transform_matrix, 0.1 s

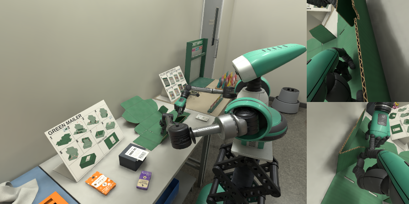R 489 -182 53, 3 8 -100, 12 99 8, 0, tips 33 78 95, 28 109 122, 6 40 64, -10 37 59, -22 37 54. L 538 20 1, 34 6 -94, -21 98 -1, 29, tips 15 -16 107, 16 -78 107, 6 -44 74, -10 -40 66, -22 -39 59. Base. Camera 54 990 758, 46 -78 -43, -86 -50 -1
right matrix: -0.993 0.119 0.026 0.489 0.121 0.990 0.078 -0.182 -0.016 0.081 -0.997 0.053; gripper: 0.000; thumb: 0.033 0.078 0.095; index: 0.028 0.109 0.122; middle: 0.006 0.040 0.064; ring: -0.010 0.037 0.059; little: -0.022 0.037 0.054
left matrix: -0.917 -0.215 0.336 0.538 -0.206 0.977 0.062 0.020 -0.342 -0.012 -0.940 0.001; gripper: 0.029; thumb: 0.015 -0.016 0.107; index: 0.016 -0.078 0.107; middle: 0.006 -0.044 0.074; ring: -0.010 -0.040 0.066; little: -0.022 -0.039 0.059
base: 0.000 0.000 0.000

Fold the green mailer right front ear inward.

right matrix: -0.998 0.067 0.020 0.476 0.069 0.994 0.088 -0.160 -0.014 0.089 -0.996 0.038; index: 0.028 0.112 0.121; middle: 0.006 0.039 0.064
left matrix: -0.921 -0.214 0.326 0.538 -0.203 0.977 0.068 0.022 -0.333 -0.004 -0.943 -0.017; gripper: 0.032; thumb: 0.016 -0.014 0.109; index: 0.016 -0.080 0.109; middle: 0.006 -0.044 0.075; little: -0.021 -0.039 0.060
